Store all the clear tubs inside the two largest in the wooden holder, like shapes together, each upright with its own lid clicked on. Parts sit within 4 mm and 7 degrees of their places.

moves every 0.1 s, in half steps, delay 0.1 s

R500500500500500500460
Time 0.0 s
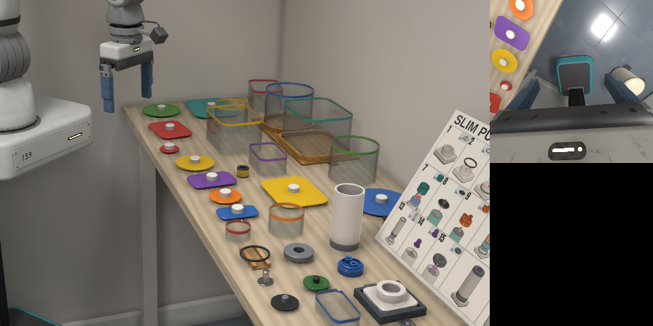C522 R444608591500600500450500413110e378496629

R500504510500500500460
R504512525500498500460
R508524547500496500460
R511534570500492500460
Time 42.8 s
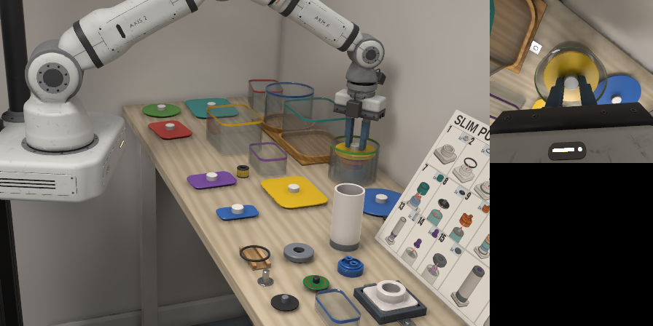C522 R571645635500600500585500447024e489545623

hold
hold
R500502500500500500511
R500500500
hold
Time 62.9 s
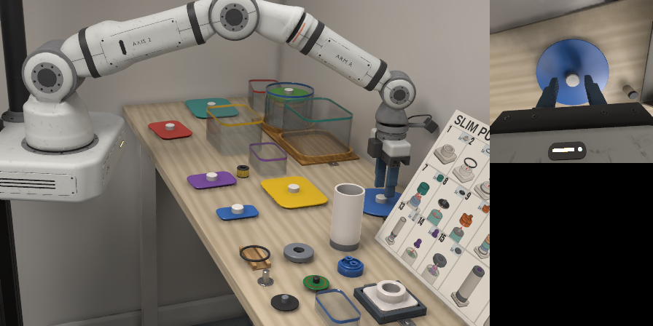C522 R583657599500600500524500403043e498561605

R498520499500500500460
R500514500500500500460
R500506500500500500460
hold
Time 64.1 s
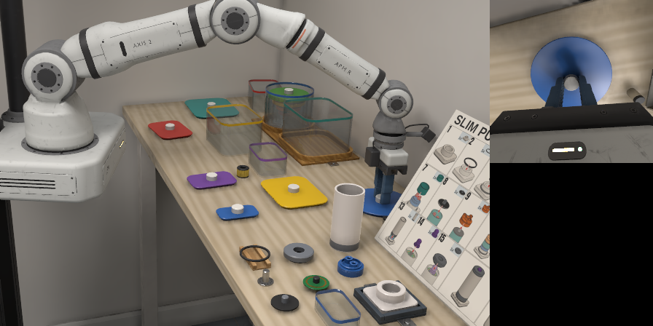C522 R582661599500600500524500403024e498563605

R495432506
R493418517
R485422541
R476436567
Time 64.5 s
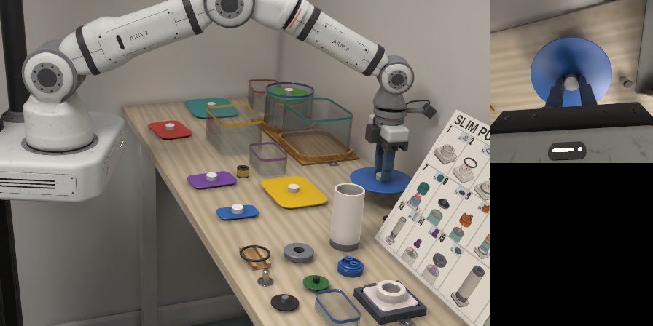C522 R581646602501600500523500403024e495555606

R469450587
R466458594
R465462596
R464464597
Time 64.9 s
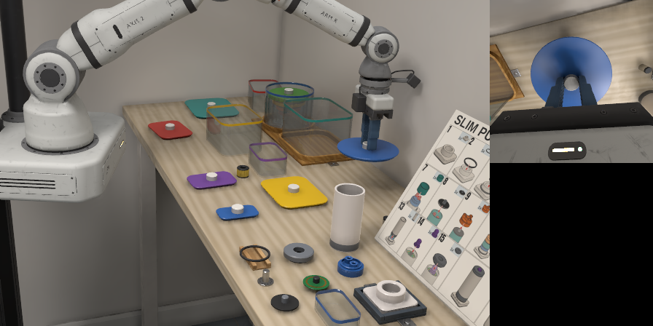C522 R574636620500600500524500403024e489544614

R464466597
R464468600
R464474600
R463480602
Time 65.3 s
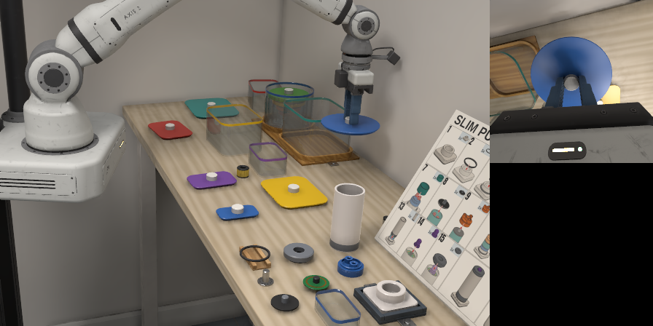C522 R567629642500600500523500403024e483536625

R463486602
R462490603
R462492603
R462494603
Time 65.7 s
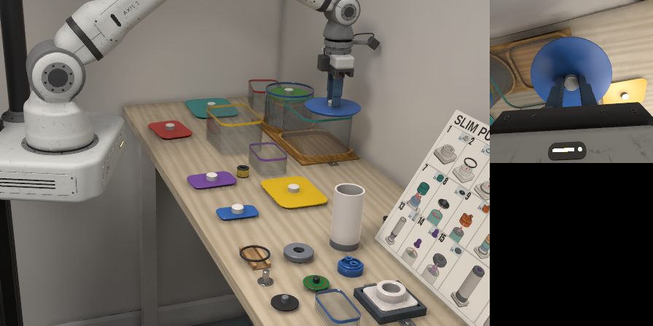C522 R559626664500600500524500403024e478534635

R463494602
R463494602
R464494597
R467494590
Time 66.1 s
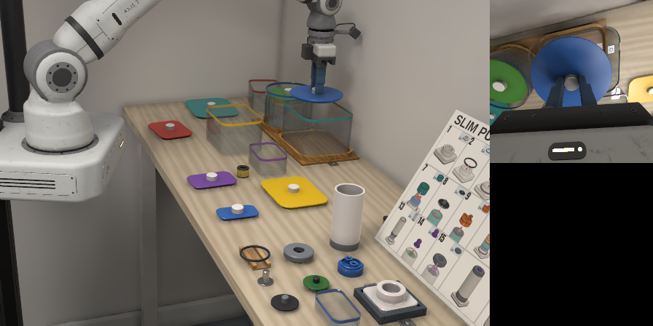C522 R551625687500600500523500403024e474534646

R475496568
R483498544
R492498521
hold
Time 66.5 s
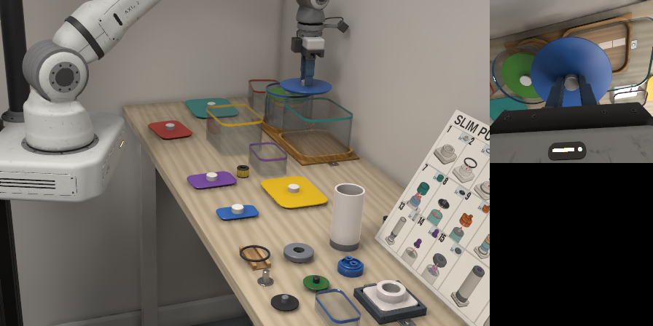C522 R546624700500600500524500403024e472537653

hold
hold
hold
R494500515
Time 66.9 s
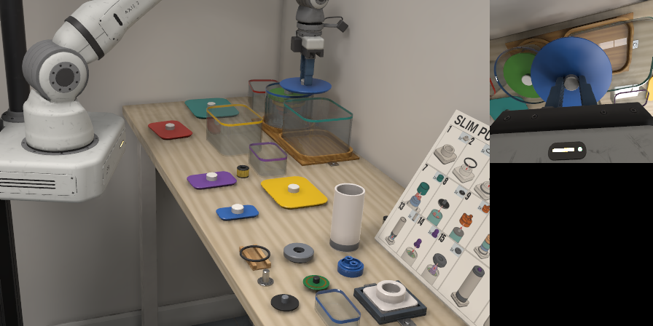C522 R546624700500600500524500403024e472537653

R487500532
R478502554
R474502570
R472506576
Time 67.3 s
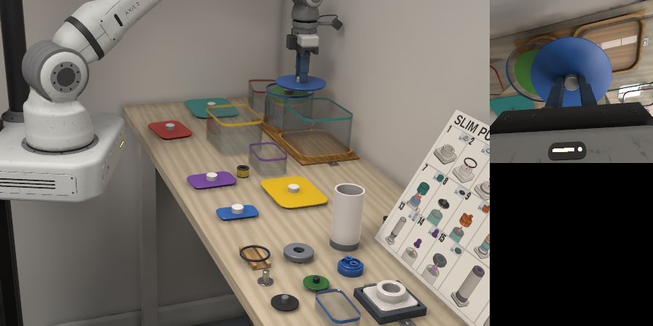C522 R543625709500600500524500403024e471538657

R474508573
R480520555
R488532533
R494534515
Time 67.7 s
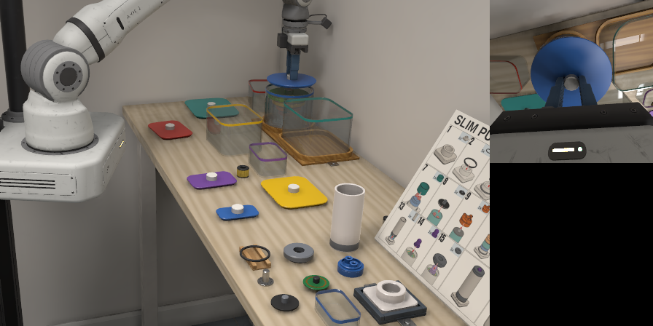C522 R538628722500600500524500403024e470545665

R496528505
R497522500
R500518500
R500518500
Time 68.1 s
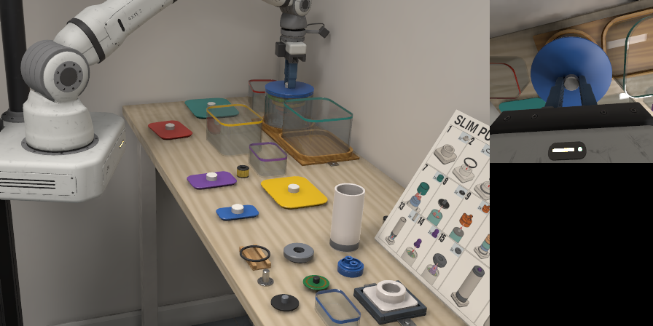C522 R538634724500600500523500403024e470547667

R500524500
R500526500
hold
hold
R500514500
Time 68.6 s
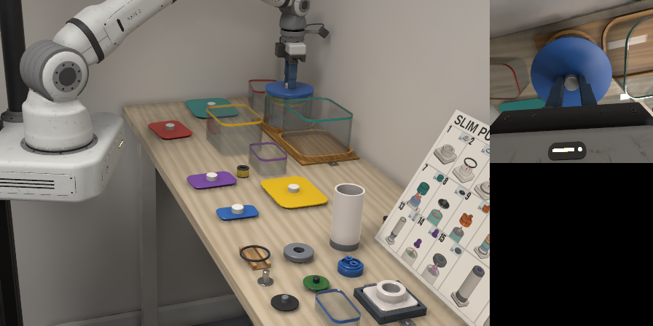C522 R538634724501600501523500403024e470548667

R500506500
R503498500
R504494501
R504492501
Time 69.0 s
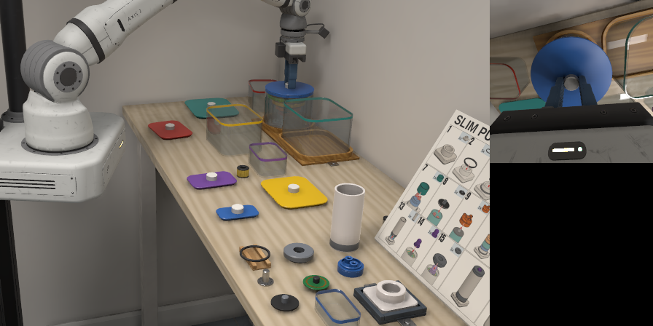C522 R538634724500600500524500403024e470548667

hold
R498498499
R498502499
hold
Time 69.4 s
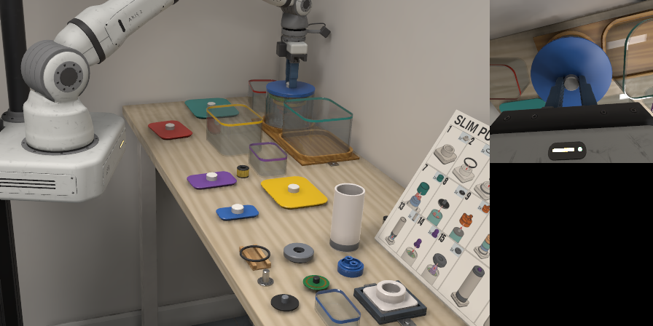C522 R539634724500600500524500403024e470548667

hold
R500500500500500500511
hold
hold
hold
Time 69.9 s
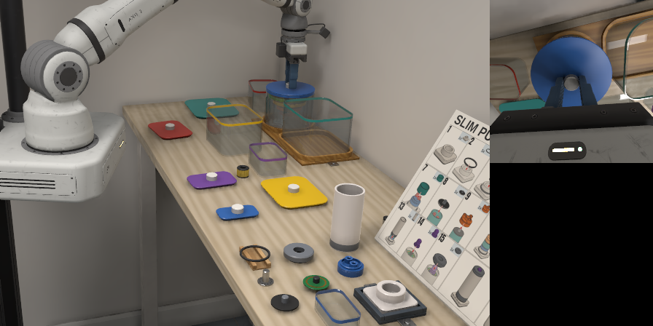C522 R539634724500600500524500403030e470548667

hold
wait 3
R498482499
R498464496500502500500
R494454481500504500500
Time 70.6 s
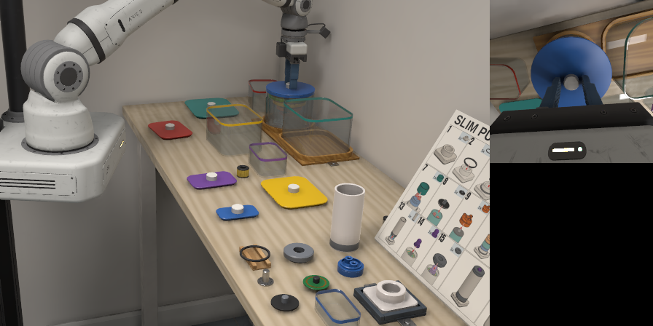C522 R539633724500600500524500403035e470547667

R489458460499508502500
R485474435500512500500
R482494413500516500500
R476506401500518500500
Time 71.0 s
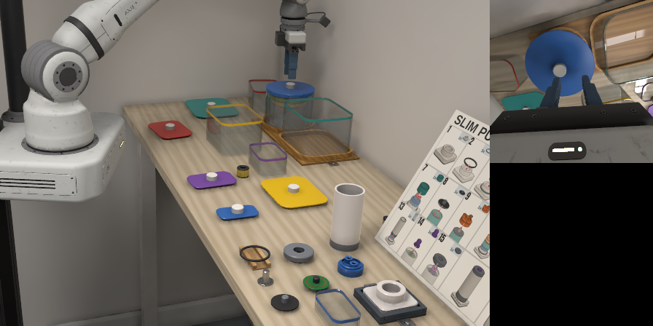C522 R536625716500600500518500402035e467538661

R475510398499520502509
R475512398499520502500
R476514396500520500500
R476516396498520499500
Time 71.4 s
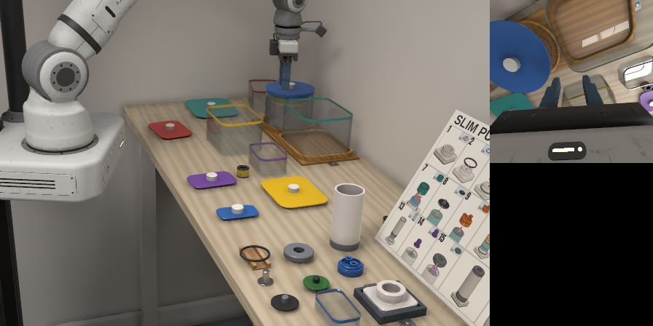C522 R531627694500600500503500400041e463525649

R475516398497520500500
R475518398499520502500
R476518396500520500500
R475518395500518500500
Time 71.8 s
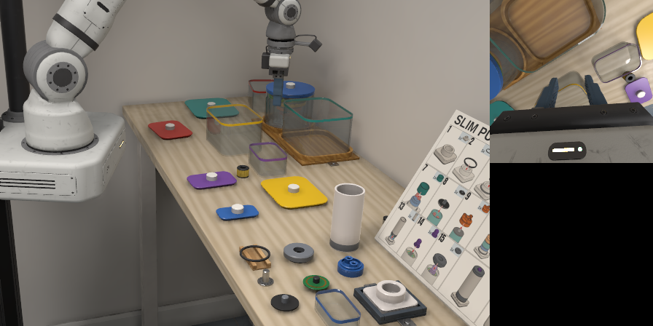C522 R525631671500600500488500401044e459517638

R475516398499518502500
R475518398499520502500
R475518398498520499500
R475516398498520499500
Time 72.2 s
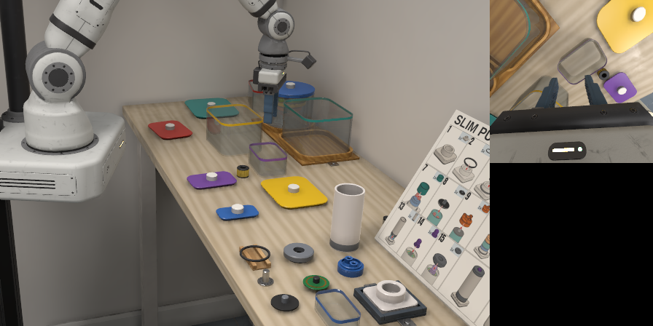C522 R520635649500600501474501404044e456512627

R475516398499520502500
R476518396499520502500
R476518396498518499500
R475518398498518499500
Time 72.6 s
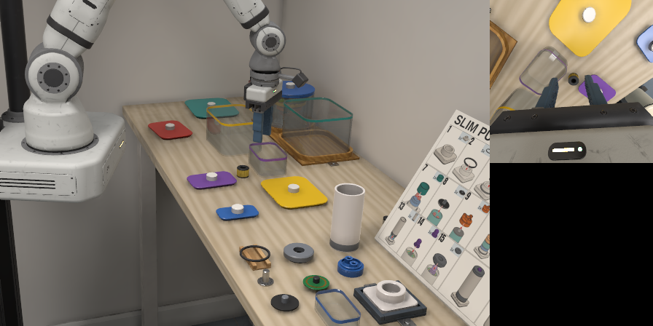C522 R514639626500600501459500409044e455510617

R475518398499520502500
R476518396499520502500
R476518396498520499500
R475518398498520499500
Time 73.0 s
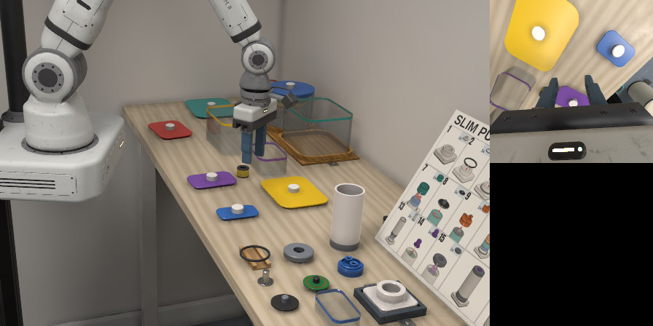C522 R509643604500600501447500415044e454509607

R476520404499518502500
R484534424499514502500
R488546449498510499500
R494546474
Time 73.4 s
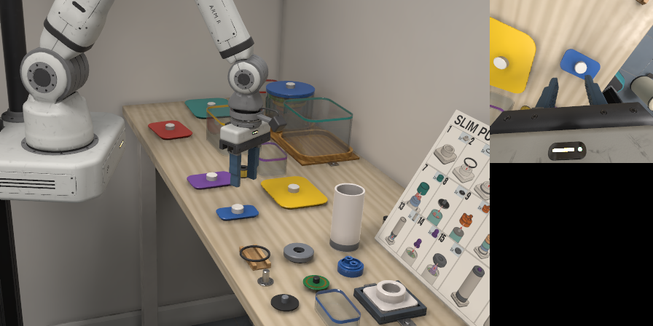C522 R504648584500600501436500423044e456511596

R499538492
R500522500
R500506500
hold
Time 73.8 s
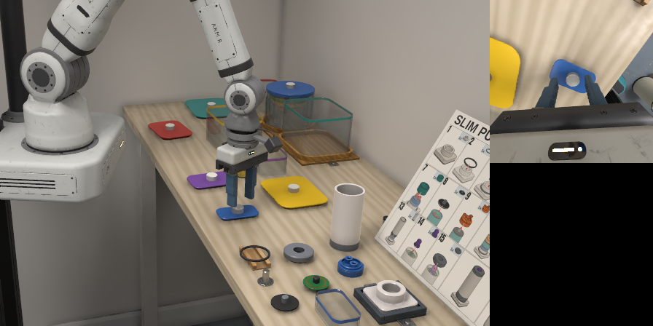C522 R503656581500600500434500425044e462515593

hold
R493510503
R489520505
R490524503
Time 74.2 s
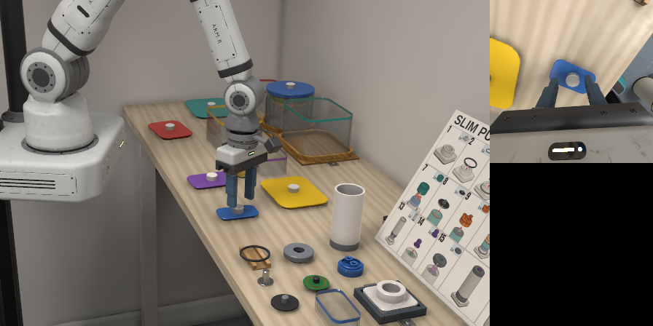C522 R502657581500600500434500425044e462516593

R497522500500500500460
R500514500500500500460
R500506500500500500460
R500500500500500500463
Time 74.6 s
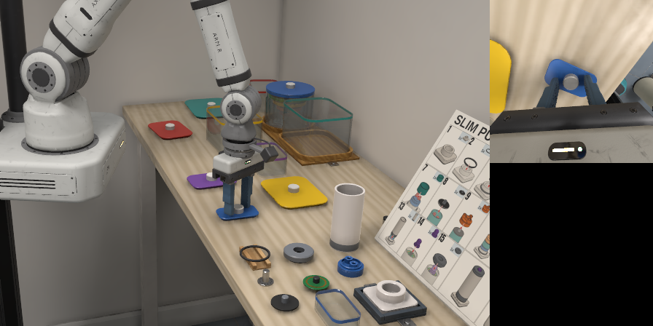C522 R501661581500600500434500425037e465518592

hold
hold
hold
hold
R500480500
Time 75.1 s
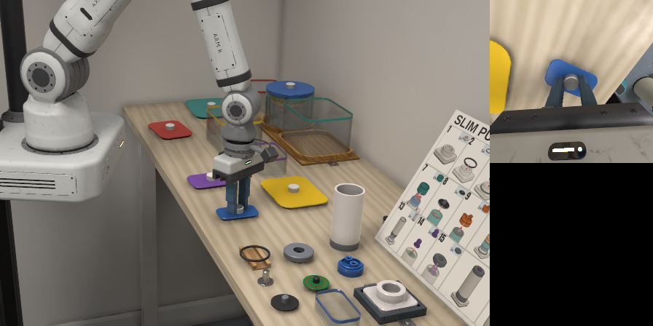C522 R501661581500600500434500425024e465518592

R501460498
R501436496500498500500
R505424489500494500500
R512436477500486500500
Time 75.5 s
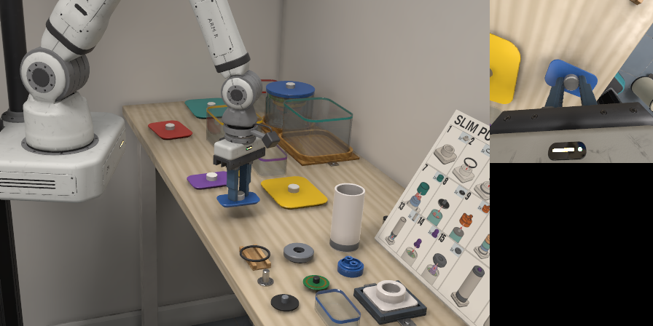C522 R502651581501600500435500424024e459513594

R520460462500478503500
R529482450500470503500
R533494440500466500500
R533498437498464499500
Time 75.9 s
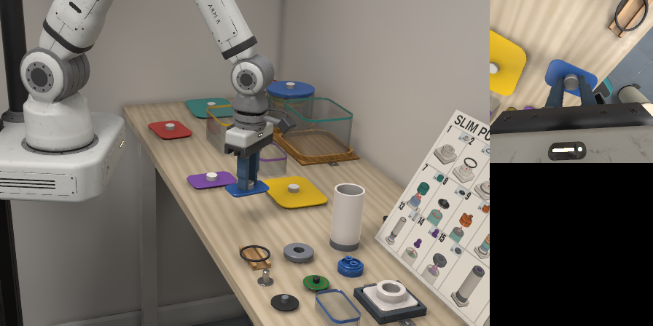C522 R507643572499600500451500413024e454511592

R534498436498462499500
R536498437500462500500
R536498437500464500500
R534496436500464500500
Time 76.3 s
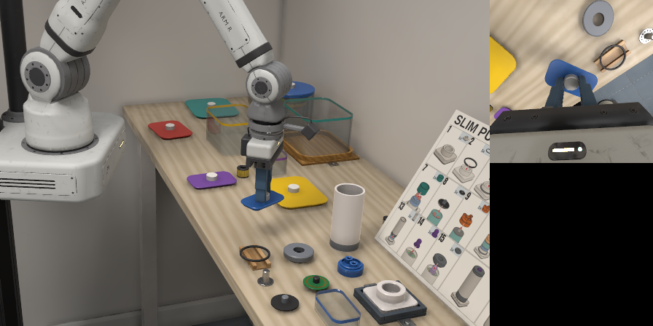C522 R515643556500600500480500402024e459516583

R533496437500462500500
R534498436498462499500
R536498437498464499500
R535498439500464500500
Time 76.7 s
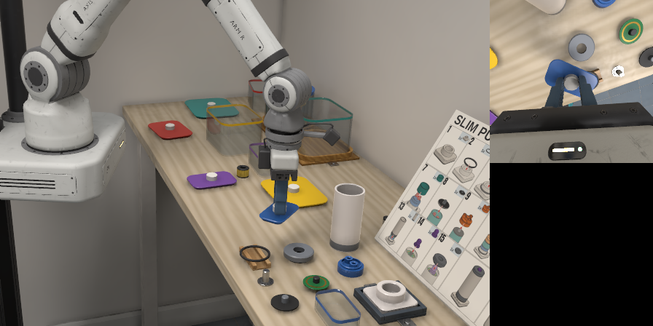C522 R522642544500600500505500400024e462520578

R533498437500462500500
R534498436498462499500
R534496436498464499500
R536496437500464500500
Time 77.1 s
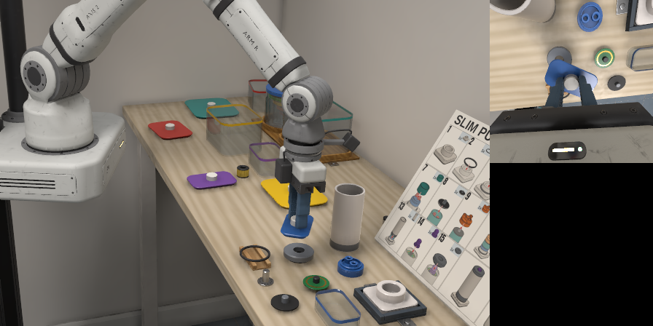C522 R529642530500600500533500406024e466527571

R534498436500462500500
R533498437501462498500
R535498439500464497500
R533498440498466499500
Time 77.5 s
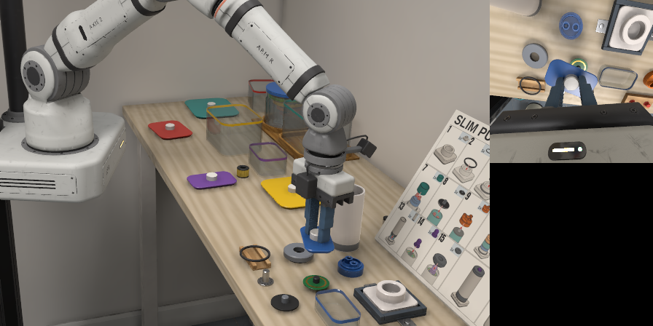C522 R538641514500600500561500421024e472539562

R530498445498468499500
R522498459500476500500
R514498473500484500500
R507498487
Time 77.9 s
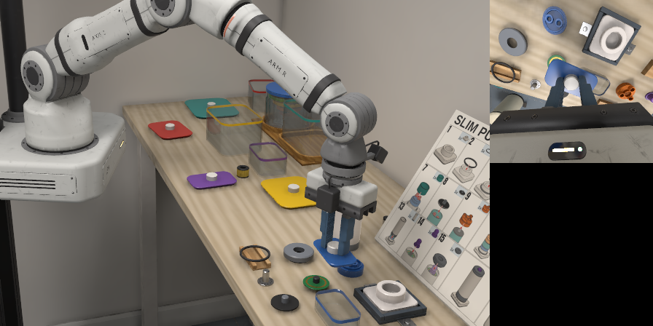C522 R543641505500600500575500433024e475548557

R502500497498498499500
R500500500
hold
R500500497
R499502482
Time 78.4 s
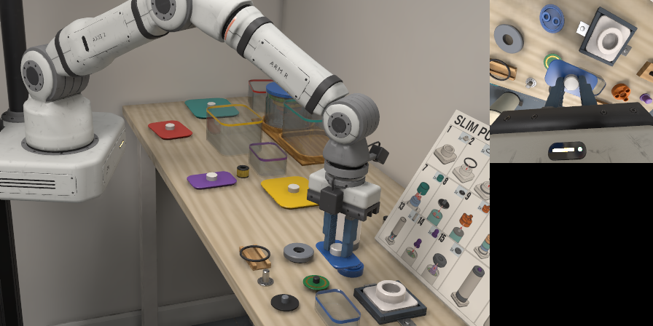C522 R543641504500600500575500434024e475548557

R497508463
R497516443
R498524434
R499536450
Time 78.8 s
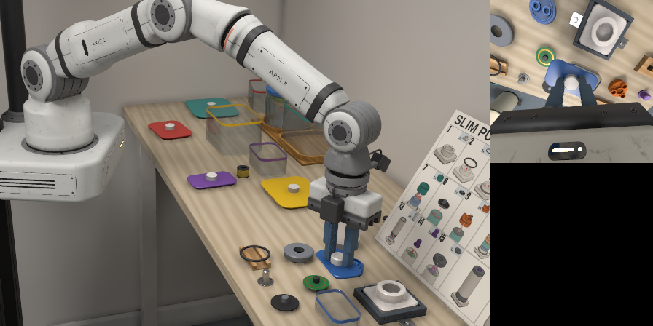C522 R543643497500600500575500434024e475554553

R498544472
R500540490
R500534497
R500528500
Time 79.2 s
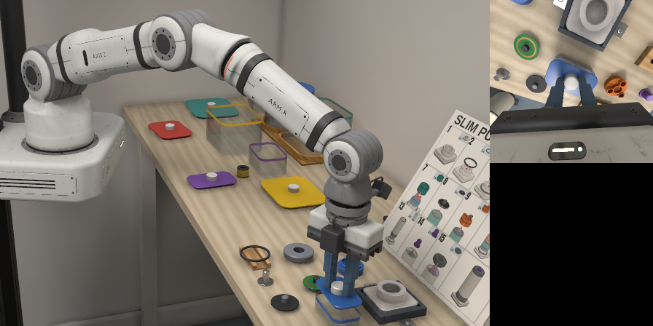C522 R543651490500600500575500434024e476564548

R500524500
R500520500
R500522500
R500524500
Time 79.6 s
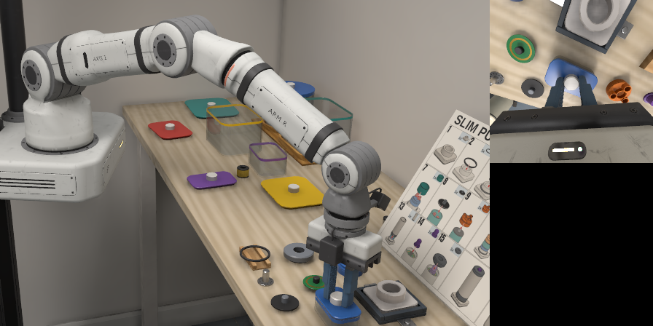C522 R543655490501600499575499434024e477566547

hold
hold
R500504500
R499484502
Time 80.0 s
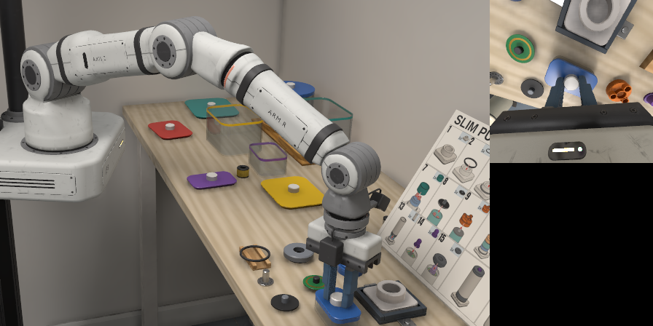C522 R543655489500600500575499434024e477566547

R499448502
R498416503
R494420515
R488444533
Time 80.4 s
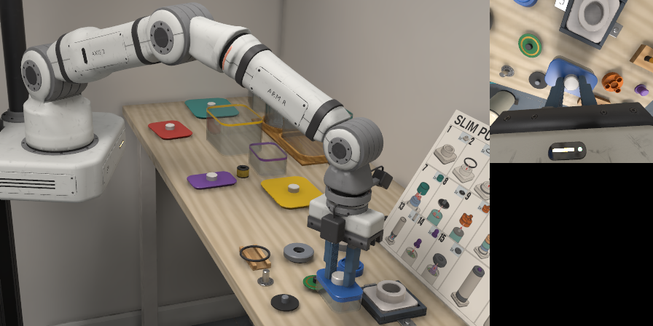C522 R542644490500600499575499434024e476561549

R479468559
R471484580
R466492594
R467494600
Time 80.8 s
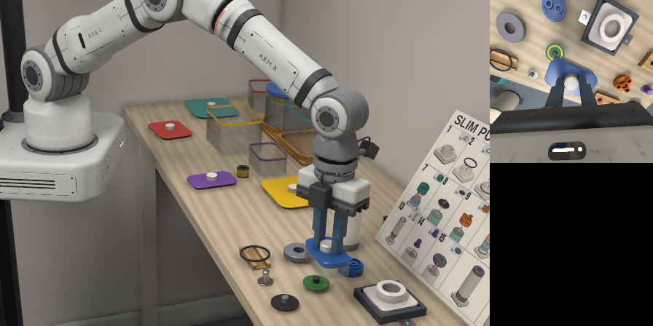C522 R537638504500600499575499434024e472544556

R470496602
R472498603
R472498603502502501500
R475496603
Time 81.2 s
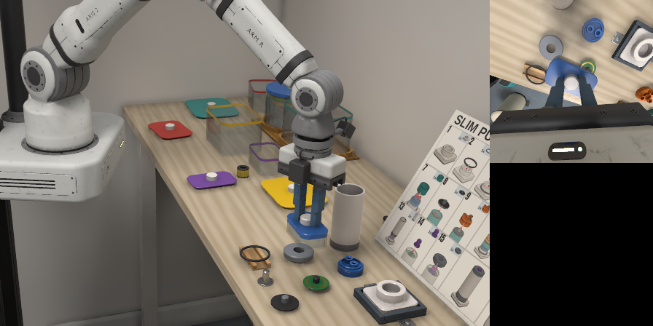C522 R531637527500600499575499434024e467529568

R479496604
R481496605
R483496606
R485496605
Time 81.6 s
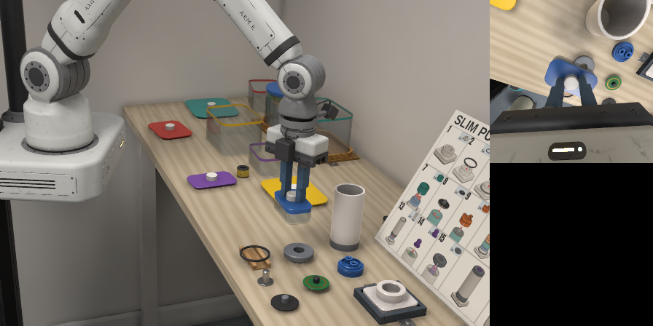C522 R526637550500600499575499433024e463520580

R488498605
R490498606
R493496606
R494496607
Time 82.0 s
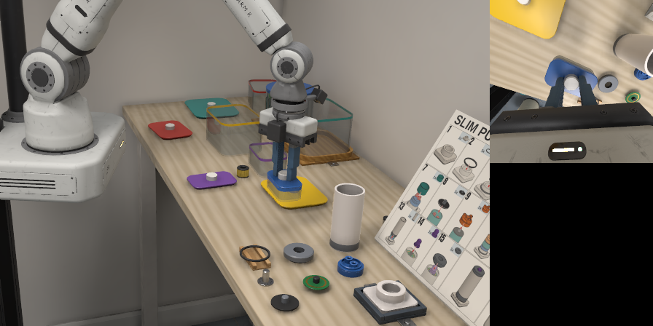C522 R524636573500600499575500433024e460515592

R497498606502502501500
R500498606
R504496607
R504496607
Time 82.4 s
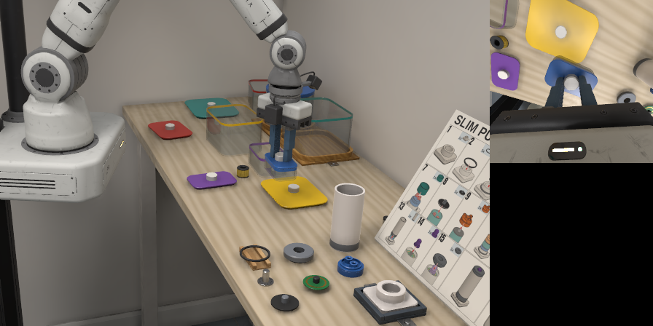C522 R524636596500600500574500433024e459512602

R506498608
R508498605
R509498600
R510498591
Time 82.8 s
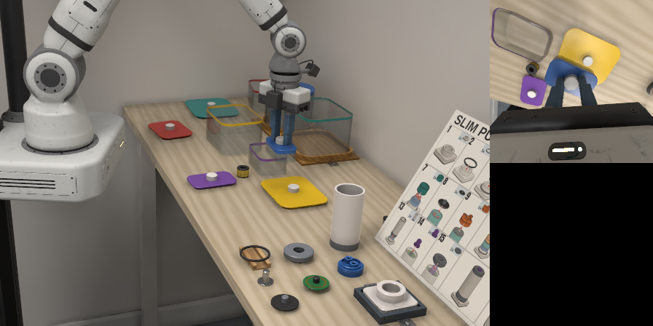C522 R525635619500600500574500433024e459512613

R510498569
R507498545501502498500
R502498521
R500500507500500500500
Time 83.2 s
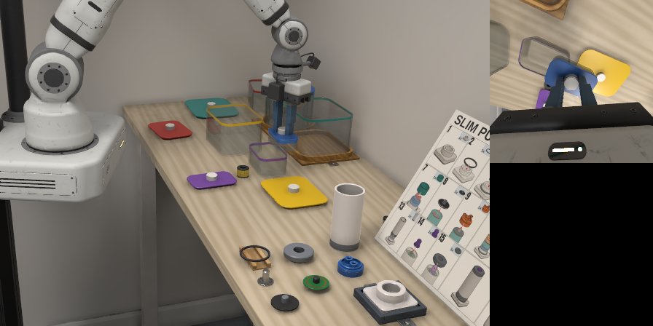C522 R527635632500600500573500432024e460514620

hold
hold
hold
hold
R492500511
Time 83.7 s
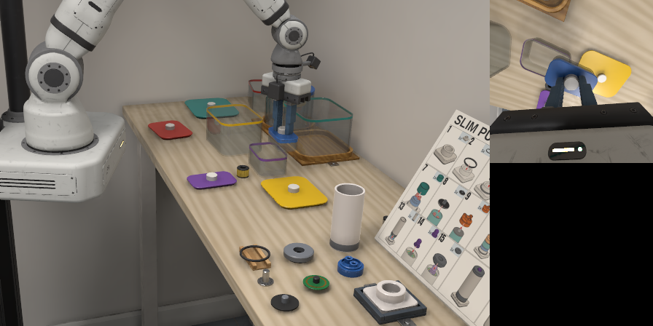C522 R527635633500600500574500432024e460514620

R482502529
R472506546500498500500
R468514554
R474530546
